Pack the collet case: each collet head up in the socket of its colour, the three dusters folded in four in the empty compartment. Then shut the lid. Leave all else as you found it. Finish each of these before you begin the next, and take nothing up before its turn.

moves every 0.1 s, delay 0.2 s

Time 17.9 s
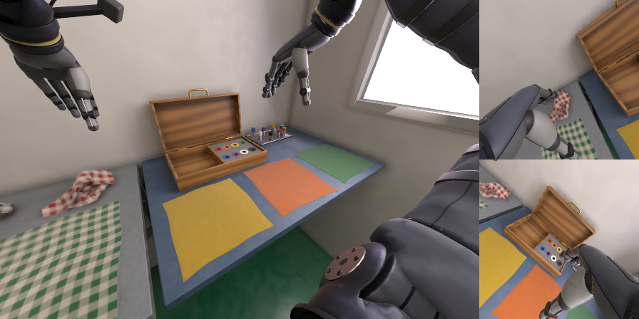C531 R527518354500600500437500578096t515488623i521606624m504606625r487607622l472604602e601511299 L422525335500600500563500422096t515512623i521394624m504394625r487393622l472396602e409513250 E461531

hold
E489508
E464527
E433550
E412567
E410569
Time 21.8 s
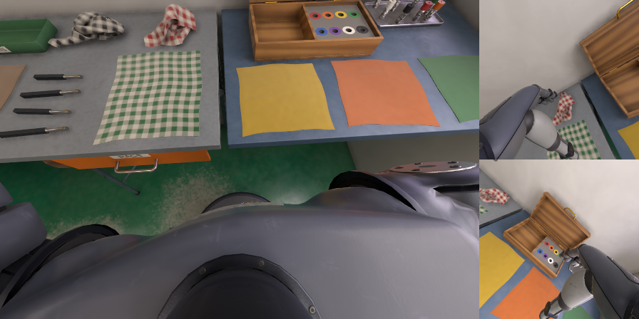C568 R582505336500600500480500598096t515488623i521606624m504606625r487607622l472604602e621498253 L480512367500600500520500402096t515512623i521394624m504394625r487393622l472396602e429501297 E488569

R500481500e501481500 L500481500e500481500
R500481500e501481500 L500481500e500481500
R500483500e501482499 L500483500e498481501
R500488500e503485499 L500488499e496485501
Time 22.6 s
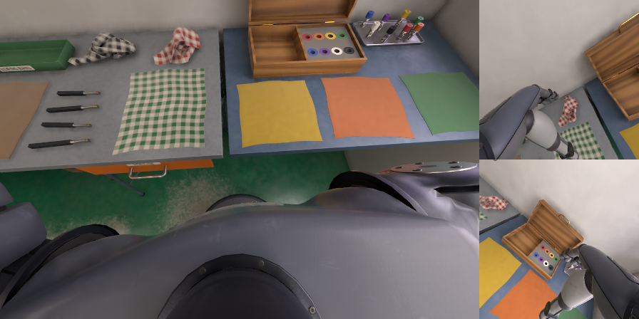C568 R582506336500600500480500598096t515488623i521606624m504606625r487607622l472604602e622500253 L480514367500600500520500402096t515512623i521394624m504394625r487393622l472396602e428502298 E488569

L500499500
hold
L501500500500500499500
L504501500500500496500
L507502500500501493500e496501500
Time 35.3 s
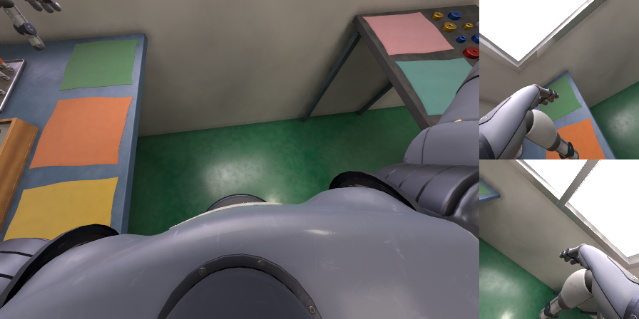C568 R526539362500600500480500598096t515488623i521606624m504606625r487607622l472604602e601524318 L409547338500600500520500402096t515512623i521394624m504394625r487393622l472396602e368522249 E488569

B500500487
R498499500 L499500499 B500500493
B504500498
R499500500 B515500501
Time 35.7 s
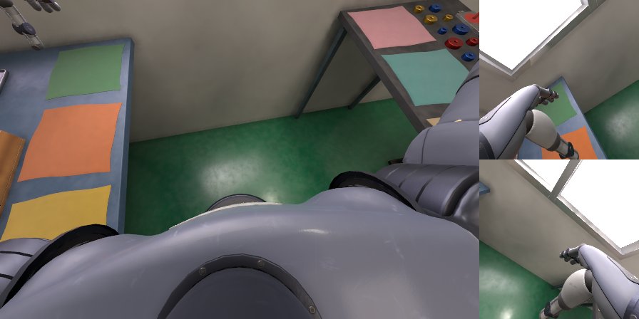C568 R526539362500600500480500598096t515488623i521606624m504606625r487607622l472604602e602524317 L408547338500600500520500402096t515512623i521394624m504394625r487393622l472396602e368522250 E488569

B530500501
B543500501
B553500501
B558500502
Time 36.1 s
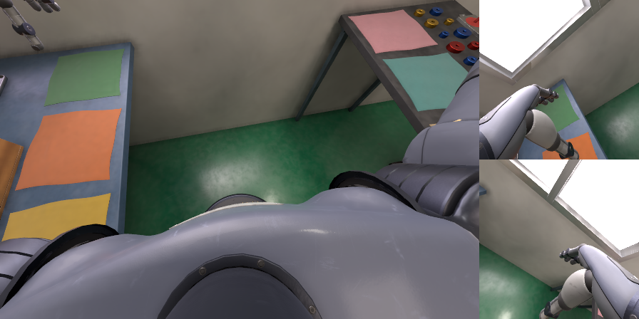C568 R526539362500600500480500598096t515488623i521606624m504606625r487607622l472604602e602524316 L408546338500600501520501402096t515512623i521394624m504394625r487393622l472396602e369522249 E488569

B558500501
B553500501
L500499499 B545500501
B534500501
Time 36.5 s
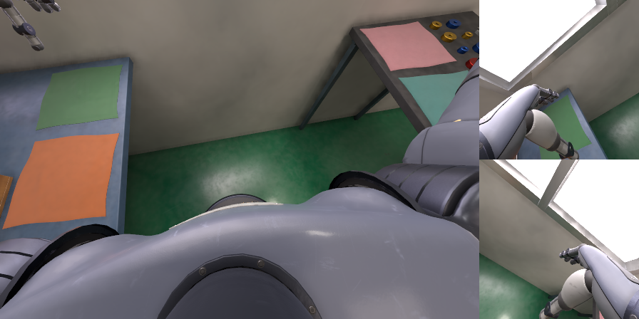C569 R526540362500600499480500598096t515488623i521606624m504606625r487607622l472604602e602524316 L408547338500600500520500402096t515512623i521394624m504394625r487393622l472396602e368522250 E488569

B520500500
B507500501
B501500505
B501500512
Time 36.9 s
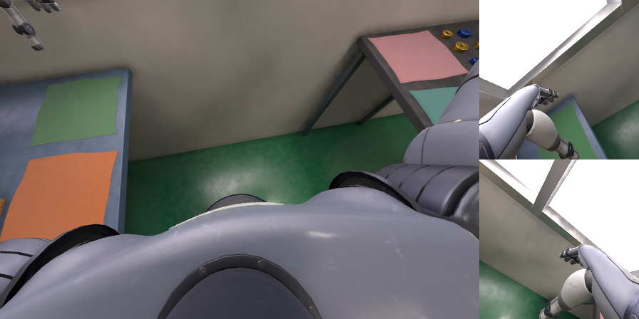C569 R526540362500600499480501598096t515488623i521606624m504606625r487607622l472604602e602524316 L408547338500600500520500402096t515512623i521394624m504394625r487393622l472396602e369522250 E488569

B503500520
B505500526
L498501500 B506500532
R499499499 B507500539
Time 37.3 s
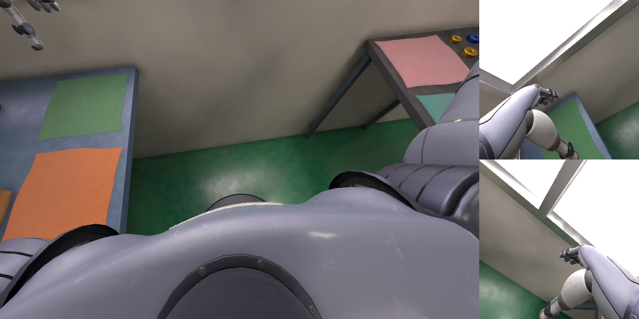C568 R526539362500600500480500598096t515488623i521606624m504606625r487607622l472604602e602524317 L408547338500600500520500402096t515512623i521394624m504394625r487393622l472396602e368522250 E488569

B508500545
B510500551
R499501501 B511501556
B512501561
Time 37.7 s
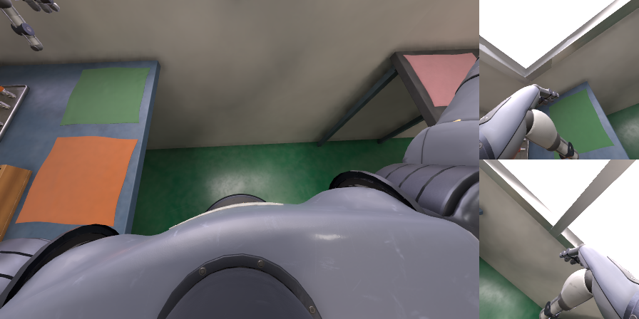C568 R526539362500600500480500598096t515488623i521606624m504606625r487607622l472604602e602524317 L408547338500600500520500402096t515512623i521394624m504394625r487393622l472396602e368522250 E488569

L499500499 B512501565
R499499499 B513501569
B514501573
B515501576
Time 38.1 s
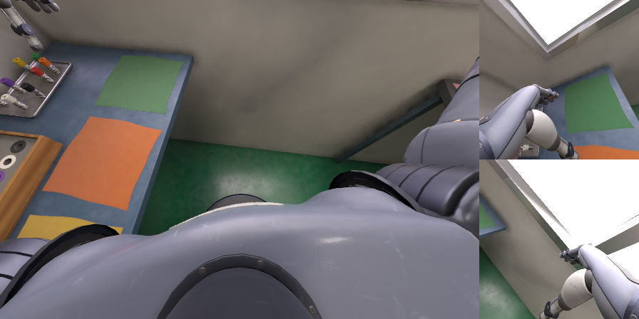C568 R525539362500600500480500598096t515488623i521606624m504606625r487607622l472604602e601524317 L408547338500600500520500402096t515512623i521394624m504394625r487393622l472396602e368522250 E488569

B515501579
B515501582
B516501583
B516501584
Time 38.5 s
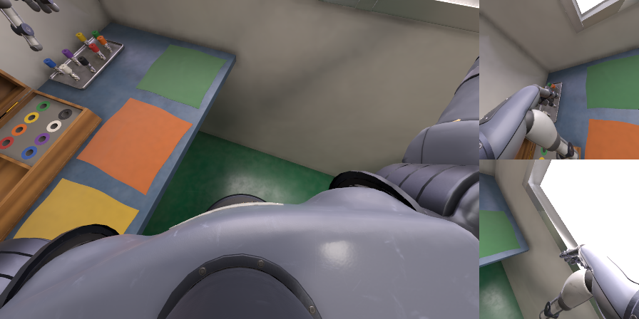C568 R525539362500600499480500598096t515488623i521606624m504606625r487607622l472604602e601524317 L408547338500600500520500402096t515512623i521394624m504394625r487393622l472396602e368522250 E488569

B516501585
B516501585
B516501585
B516502584
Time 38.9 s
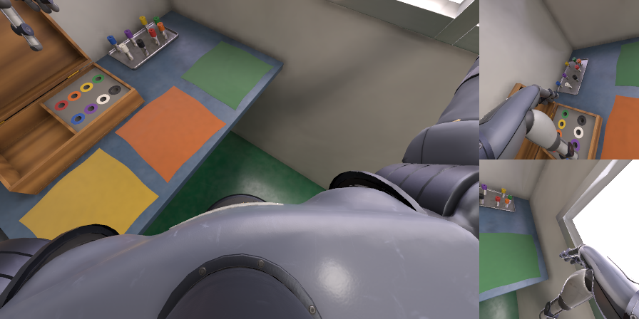C568 R525539362500600500480500598096t515488623i521606624m504606625r487607622l472604602e601524317 L408547338500600500520500402096t515512623i521394624m504394625r487393622l472396602e368522250 E488569

B516501582
B515501578
B514501576
B514501574
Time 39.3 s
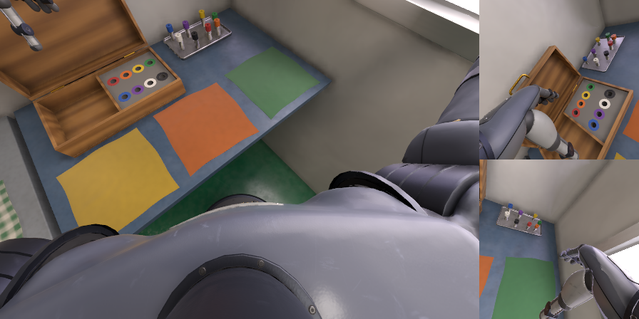C568 R525539362500600500480500598096t515488623i521606624m504606625r487607622l472604602e604524313 L408547338500600500520500402096t515512623i521394624m504394625r487393622l472396602e369522253 E488569

B513501569
B512501565
B512501560
B511501555
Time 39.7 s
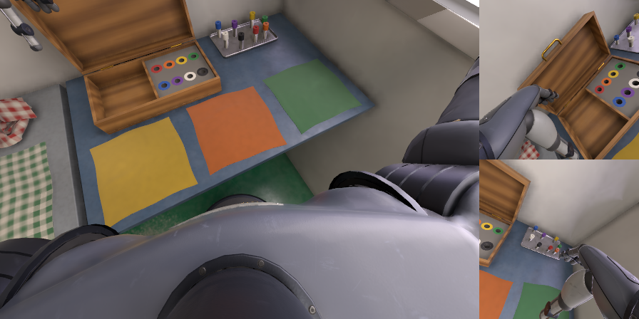C568 R525539362500600499480500598096t515488623i521606624m504606625r487607622l472604602e602524317 L408547338500600500520500402096t515512623i521394624m504394625r487393622l472396602e368522250 E488569

B509501549
B508501543
L501499500 B507501537
R501500500 B506501532
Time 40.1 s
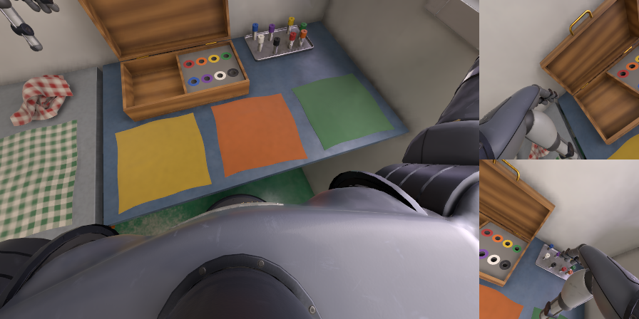C568 R525539362500600500480500598096t515488623i521606624m504606625r487607622l472604602e602524317 L408547338500600500520500402096t515512623i521394624m504394625r487393622l472396602e368522250 E488569

R502500500 B505501525
B504501518
L502500500 B502501511
B501501505
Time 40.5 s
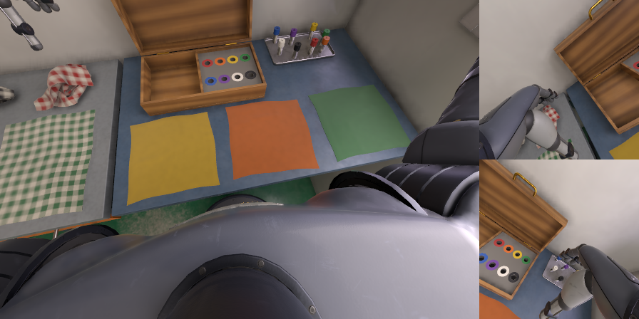C568 R526539362500600500480500598096t515488623i521606624m504606625r487607622l472604602e602524317 L408547338500600500520500402096t515512623i521394624m504394625r487393622l472396602e368522250 E488569

hold
R501500500
hold
hold
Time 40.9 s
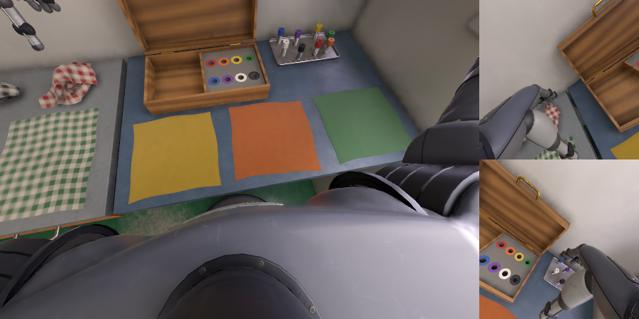C568 R526539362500600500480500598096t515488623i521606624m504606625r487607622l472604602e602524317 L408547338500600500520500402096t515512623i521394624m504394625r487393622l472396602e368522250 E488569

B500500500 E500499
E496484
E488456
E479424
E473402
E473400
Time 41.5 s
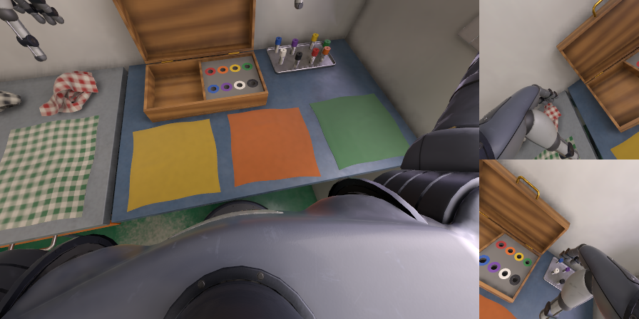C563 R522541361500600500477500597096t515488623i521606624m504606625r487607622l472604602e600526318 L406548334500600500523500403096t515512623i521394624m504394625r487393622l472396602e368524245 E487563

E478418
hold
hold
hold
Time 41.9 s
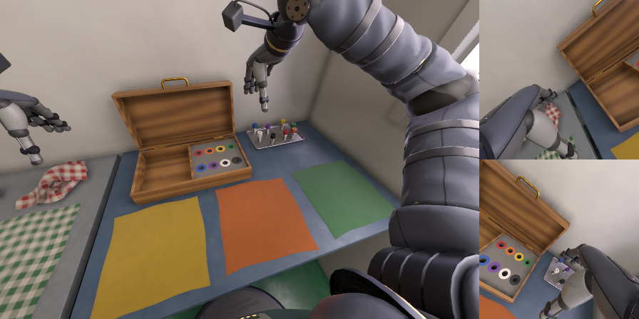C540 R509548358500600500467500594096t515488623i521606624m504606625r487607622l472604602e590533323 L396555318500600500533500406096t515512623i521394624m504394625r487393622l472396602e368530226 E481540

hold
hold
hold
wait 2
Rr500497501
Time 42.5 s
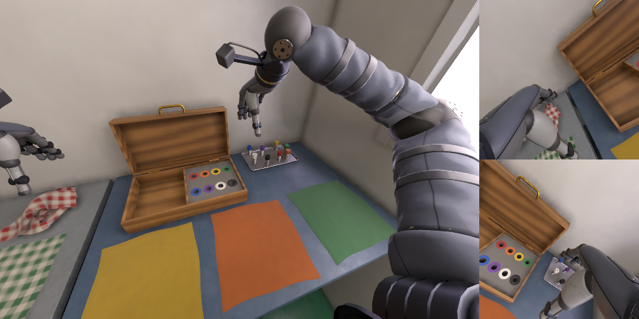C537 R507549357500600500465500594096t515488623i521606624m504606625r487607622l472604602e589534324 L395556316500600500534500406096t515512623i521394624m504394625r487393622l472396602e368531224 E480537

Ri501500500m501500500r500476499l501488505
Ri502500500m502500500r501442481l505457504
Rr502440455l507437481
Ri502500500r502461450l505449456
Rl503477457
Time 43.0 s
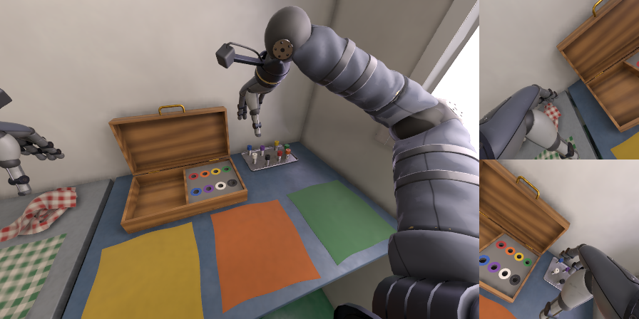C537 R507549357500600500465500594096t515488623i523605624m506606625r488551604l476562606e589534324 L395556316500600500534500406096t515512623i521394624m504394625r487393622l472396602e368531224 E480537

Rr501499488
Rl500501492
R501501501t500505501i500491501m500494500r501501496l500501496
R504505505t500512501i500485501m500488500r500500496
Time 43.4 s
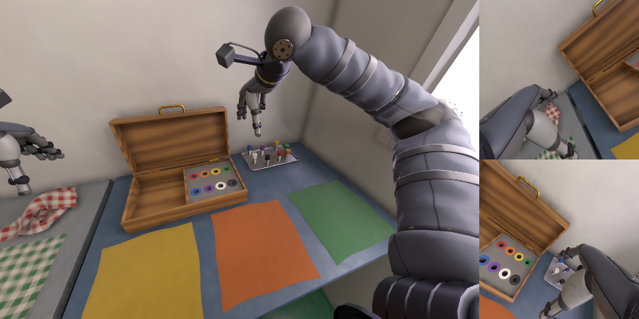C537 R507549357500600500465500594096t515488623i524605624m506606625r490540570l479538562e589534324 L395556316500600500534500406096t515512623i521394624m504394625r487393622l472396602e368531224 E480537

R508510510i500486500m500488500
R512515516t500513500i500489500m500488500
R515519520t500513500i500488500m500488500
R517521522t500514500i500487500m500488500
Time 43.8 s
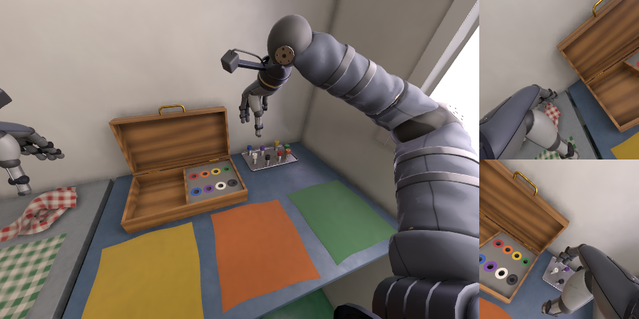C537 R510553362500600500465500594076t515501624i524589625m506593625r490540566l478539560e592537323 L395556316500600500534500406096t515512623i521394624m504394625r487393622l472396602e368531224 E480537

R517521522t500513500i500489500m500488500
R517522522t500510500i500495500m500489500
R518522523501501500500t500503500i500497500m501495500
R518522523t500502500m501496500
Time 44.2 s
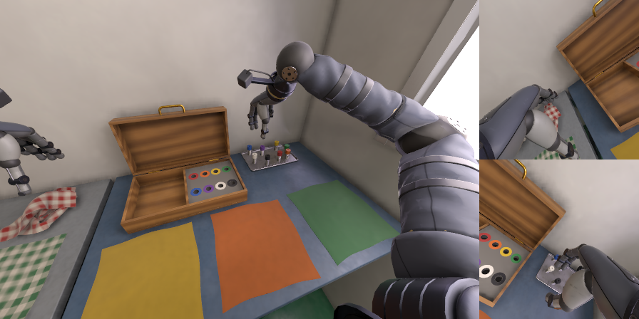C537 R517562371500600499465500594046t515516624i524575625m506578625r490540566l478539560e597543322 L395556316500600500534500406096t515512623i521394624m504394625r487393622l472396602e368531224 E480537

R518522523m500499500
R517522523t500508499i499495499m500495499r500501498l501500498
R517522523t499500500i500499500m500499500r500500499l501500500e505506497
R517522522t500501500i500501500
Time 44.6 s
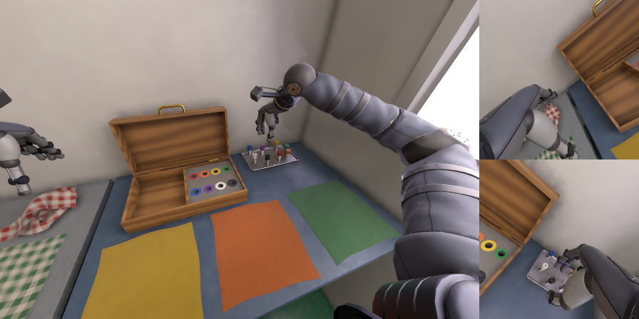C537 R525572382500600500466500594040t515519624i524573625m506574625r490540566l479539559e600548320 L395556316500600500534500406096t515512623i521394624m504394625r487393622l472396602e368531224 E480537

R516522522r500500501l500500501
R513525522500501500500t500499500
R508527521
R503526518
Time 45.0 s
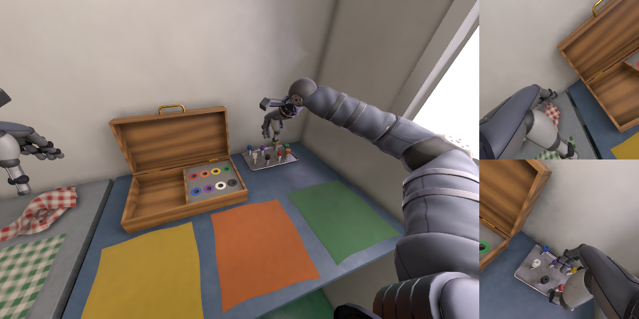C537 R531580390500600500466500594039t515520624i524574625m507574625r490540566l479539560e602550319 L395556316500600500534500406096t515512623i521394624m504394625r487393622l472396602e368531224 E480537

R500523515
R499518510
R499512506
hold
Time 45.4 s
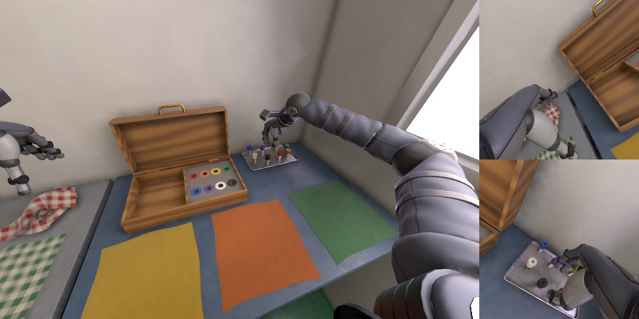C537 R532591398500600499467500594040t515519624i524574625m507574625r490540566l479539560e600554321 L395556316500600500534500406096t515512623i521394624m504394625r487393622l472396602e368531224 E480537

R500501501
hold
hold
R500504500t500501500m500499500
R500510500t501507499i500497500m500497499r500500499l500500499
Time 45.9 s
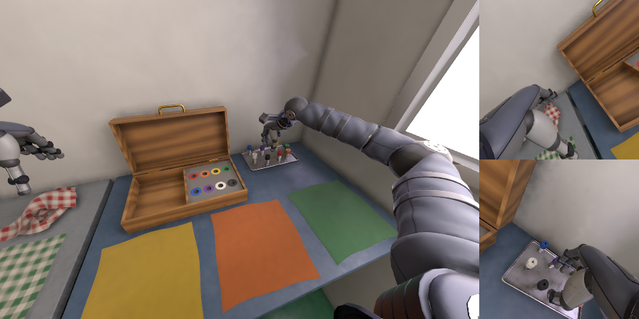C537 R532593399500600500467500594040t515519624i524574625m507574625r490540566l479539560e599555321 L395556316500600500534500406096t515512623i521394624m504394625r487393622l472396602e368531224 E480537

R501516500t500502500i500498500m500498500r499500500l500499500
R501520500t500506499i500497499m500497499r500500499l500500499
R500522500t500498500i500501500m500501500r500500501l500500501
R500521500i500500501e501504499
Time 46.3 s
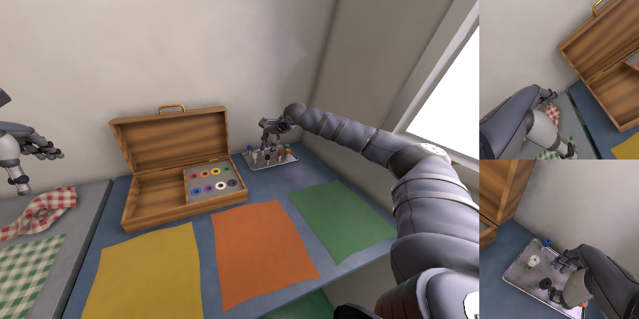C537 R532600399500600500467500594034t515523624i524572625m507571625r490540566l479539559e600558321 L395556316500600500534500406096t515512623i521394624m504394625r487393622l472396602e368531224 E480537

R500516500t500497501i500500501e501502499
R500511500t500499501i500499500e501503499
Rl501500500e500503500
R500501500
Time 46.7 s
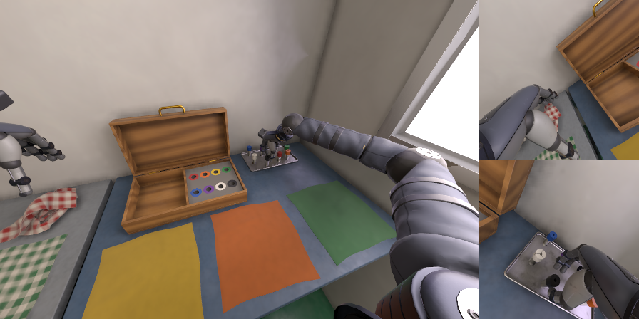C537 R532608399500600500467500594036t515521624i524572626m507572625r490540567l478539560e600560321 L394557316500600500534500406096t515512623i521394624m504394625r487393622l472396602e368532224 E480537

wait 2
Rt500505500i500495500m500496501
hold
Rt500505500m500495500
Rt500505500i500495500m500494500
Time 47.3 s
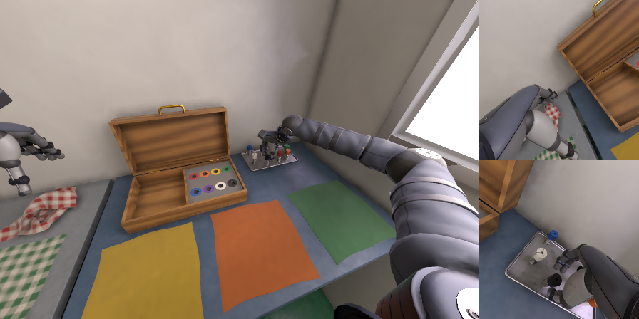C537 R532608399500600500467500594032t515524625i524569625m507571625r490540567l479539560e600560321 L395556316500600500534500406096t515512623i521394624m504394625r487393622l472396602e368531224 E480537

Rt500505500i500495500m500494500
Rt500505500i500495500m500495500
Rt500502500i500495500m500494500
Rt500499500i500500499m500494500
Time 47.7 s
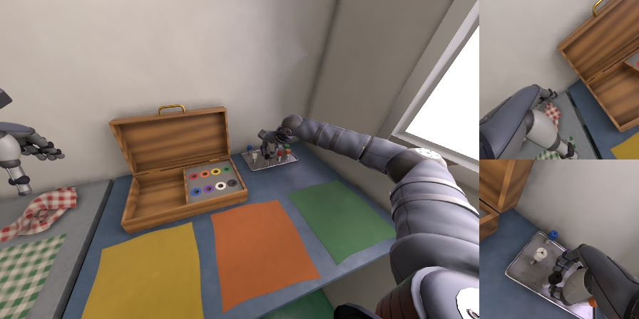C537 R532608399500600500467500594020t515529625i524564625m507564626r490540567l479539560e600560321 L395556316500600500534500406096t515512623i521394624m504394625r487393622l472396602e368531224 E480537

Rm500494500
Ri500501500m500494500
Ri500501500m500494499
Rt500503499i500501500m500499499
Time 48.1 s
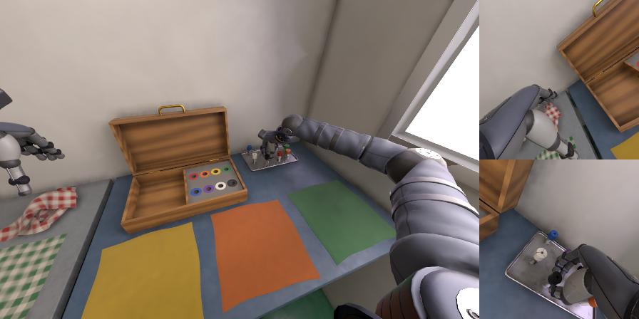C537 R532608399500600500467500594018t515528625i524563625m507557626r490540567l479539560e600560321 L395556316500600500534500406096t515512623i521394624m504394625r487393622l472396602e368531224 E480537

Rt500508498i499499499m500499498r500500499l500500499
Rt500508498m500500499r500500497l500500497
Rm500499500
Rt501503500i500498500r500500497
